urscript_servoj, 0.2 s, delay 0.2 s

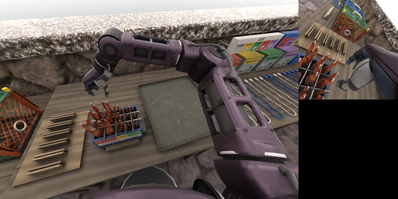R joints 100 7 -82 94 100 -61 4, 397 184 237, -4 1 -100, 8 100 1, 27, tips 12 12 104, 13 67 106, 6 36 63, -8 34 55, -18 33 50. Torso joints 635. Base. Head -1 50. Camera 128 -3 520, 64 -2 -77, -3 -100 0
servoj([1.7371, 0.1242, -1.4263, 1.6457, 1.7534, -1.0645, 0.0675])
rq_move(171)
set_thumb([0.012, 0.012, 0.104])
set_index([0.013, 0.067, 0.106])
set_middle([0.006, 0.036, 0.063])
set_ring([-0.008, 0.034, 0.055])
set_little([-0.018, 0.033, 0.050])
set_torso([0.635])
set_base([0.000, 0.000, 0.0000])
set_head([-0.0258, 0.8723])

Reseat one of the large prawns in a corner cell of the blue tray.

servoj([1.7070, -0.0372, -1.4052, 1.4405, 2.0717, -1.2301, -0.5111])
set_ring([-0.009, 0.034, 0.056])
set_base([0.000, 0.000, 0.0003])
